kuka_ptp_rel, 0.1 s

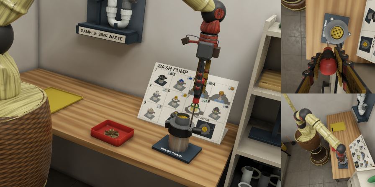R joints 53 32 22 66 0 61 35, 453 -565 301, -1 1 -100, 100 4 -1, 30. Torso joints 309. Base. Camera -635 -738 666, 88 32 -36, 38 -92 11

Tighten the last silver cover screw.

PTP_REL {A1 -0.07, A2 -0.07, A3 0.04, A4 0.07, A5 -0.15, A6 -0.18, A7 -12.17}
GRIP(21.2)
